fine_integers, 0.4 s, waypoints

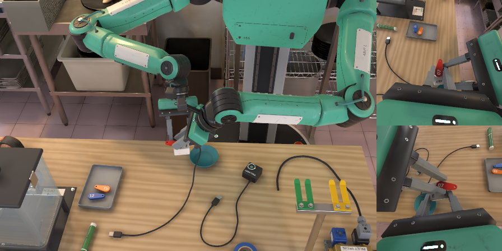R 562 -226 112, 59 16 -79, 26 -97 0, 44. L 590 -226 134, -1 -64 -77, -100 1 1, 21. Camera 1328 -18 1005, -67 -16 -73, -19 98 -4
56242,-22590,11165,-28733,-3769,-9812,4414,59050,-22631,13387,18134,-18170,6412,2087

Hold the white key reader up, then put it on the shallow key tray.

56256,-22611,11421,-28722,-3635,-9978,3417,58997,-22647,13363,18273,-18146,6359,3186
